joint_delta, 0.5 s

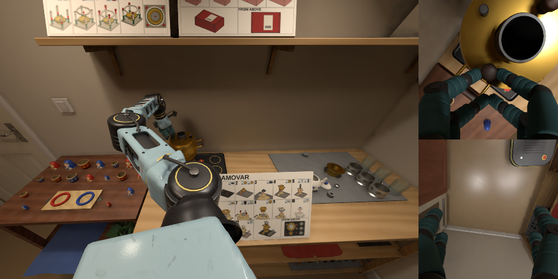R joints 25 128 -16 103 -54 94 90, 329 -477 1268, 0 0 -100, 0 100 0, 112, tips 19 -66 131, 19 66 131, -19 66 131, -19 -66 131. L joints 84 131 -95 53 -74 79 -140, -21 783 1061, 15 8 -99, 50 -87 0, 15, tips 19 16 131, 19 -15 131, -19 -5 127, -19 7 128. Torso joints 802. Base. Head 78 36. Camera 68 87 1518, 17 79 -59, 98 -21 0

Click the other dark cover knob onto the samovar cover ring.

R499501503502501500503500 L513494479495499487499485t499479491i499531482m500520487r500480488 B500500500
